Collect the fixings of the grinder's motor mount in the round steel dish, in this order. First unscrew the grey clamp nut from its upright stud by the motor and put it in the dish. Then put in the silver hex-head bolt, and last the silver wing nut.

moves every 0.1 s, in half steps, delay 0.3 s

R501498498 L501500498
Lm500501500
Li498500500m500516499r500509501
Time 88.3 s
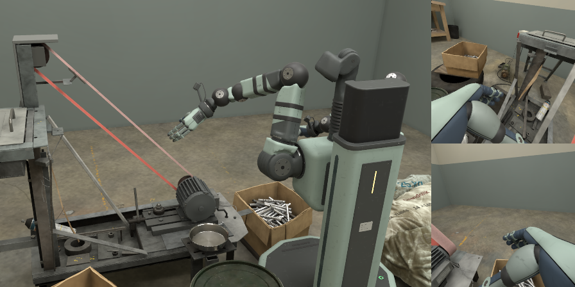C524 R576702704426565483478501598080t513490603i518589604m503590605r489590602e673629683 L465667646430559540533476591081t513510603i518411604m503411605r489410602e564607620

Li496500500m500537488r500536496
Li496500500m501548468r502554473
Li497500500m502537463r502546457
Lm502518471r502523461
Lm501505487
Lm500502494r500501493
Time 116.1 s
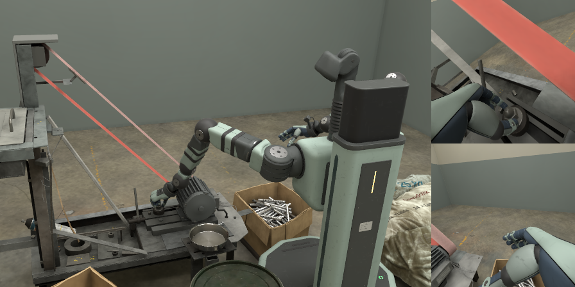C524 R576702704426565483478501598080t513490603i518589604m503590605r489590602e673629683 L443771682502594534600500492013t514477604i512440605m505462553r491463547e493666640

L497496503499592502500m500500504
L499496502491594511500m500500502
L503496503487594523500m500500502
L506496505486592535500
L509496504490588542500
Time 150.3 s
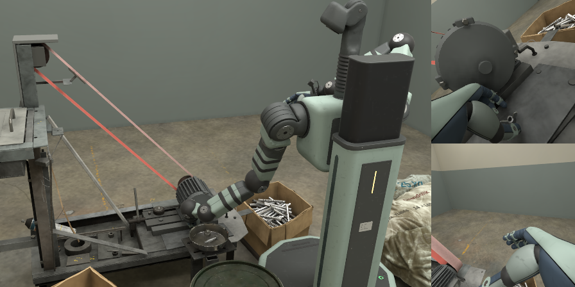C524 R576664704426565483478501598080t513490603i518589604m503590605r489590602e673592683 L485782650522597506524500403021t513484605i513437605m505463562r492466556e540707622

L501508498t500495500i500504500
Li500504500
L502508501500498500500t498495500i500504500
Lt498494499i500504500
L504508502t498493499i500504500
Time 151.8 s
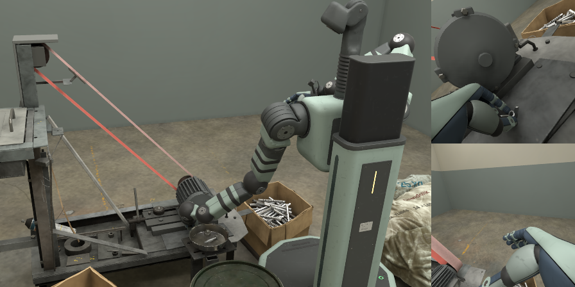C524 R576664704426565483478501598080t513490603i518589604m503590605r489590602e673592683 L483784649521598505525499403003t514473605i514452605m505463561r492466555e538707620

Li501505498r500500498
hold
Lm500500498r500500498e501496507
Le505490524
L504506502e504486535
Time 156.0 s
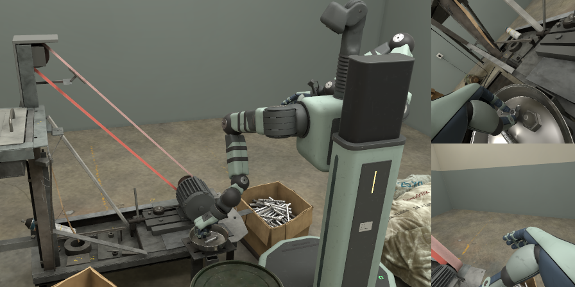C524 R576664704426565483478501598080t513490603i518589604m503590605r489590602e673592682 L491762612498599510597500525001t514471605i513452605m506463557r492465550e518665657

L498460499500502500500t500506500i499494500m500500501r500500501
L494442499t499509500i499490500m500500502r500501503
L487432499t499509500i500489500m500499503r500501504
L473424497i500492500
L460416497m500500502r500500502
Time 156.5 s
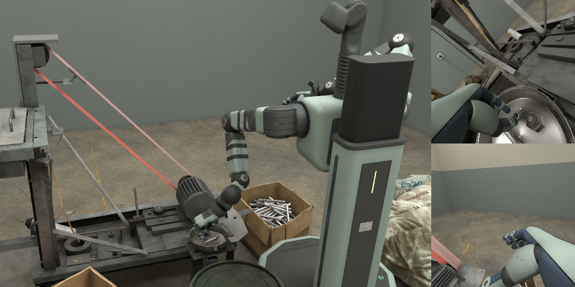C524 R576664704426565483478501598080t513490603i518589604m503590605r489590602e673592682 L491758611498599510597500525005t514474605i513450605m506463557r492465550e517662657

L453414496m500501503
L454418495r500500501
L464434497
L475452497
L487474499
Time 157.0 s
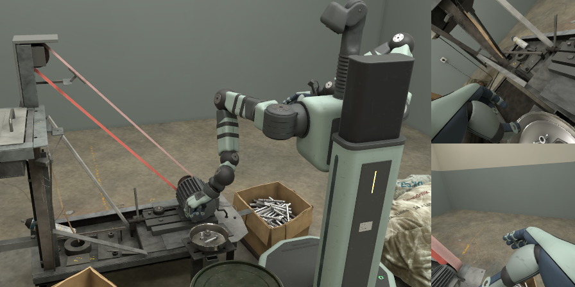C524 R576664704426565483478501598080t513490603i518589604m503590605r489590602e673592682 L483738611497599510597500524019t513483605i513439605m506463561r492466555e508639656

hold
hold
hold
hold
hold
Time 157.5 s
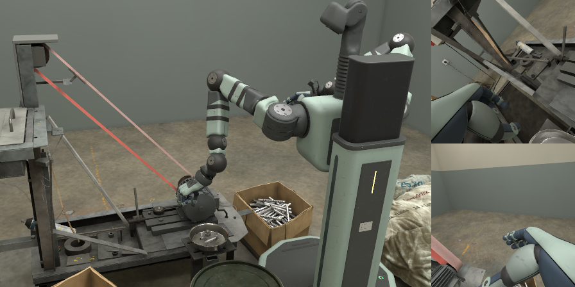C524 R576664704426565483478501598080t513490603i518589604m503590605r489590602e673592682 L477727611498599510597500524019t513483605i513439605m506464562r492466555e503622649

hold
hold
hold
hold
hold
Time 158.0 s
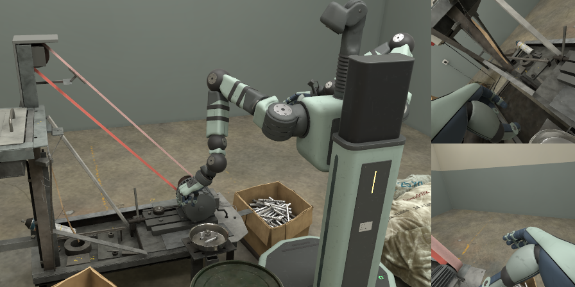C524 R576664704426565483478501598080t513490603i518589604m503590605r489590602e673592682 L477727611498599510597500524019t513483605i513439605m506464562r492466555e503622649

hold
hold
hold
hold
hold
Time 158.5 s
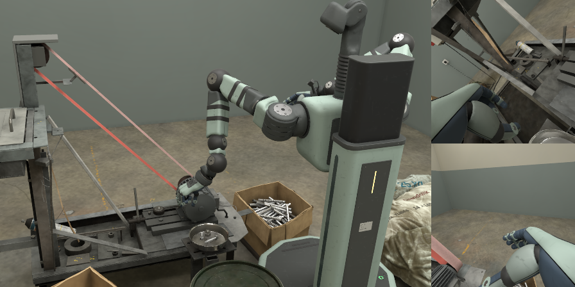C524 R576664704426565483478501598080t513490603i518589604m503590605r489590602e673592682 L477727611498599510597500524019t513483605i513439605m506464562r492466555e503622649

done
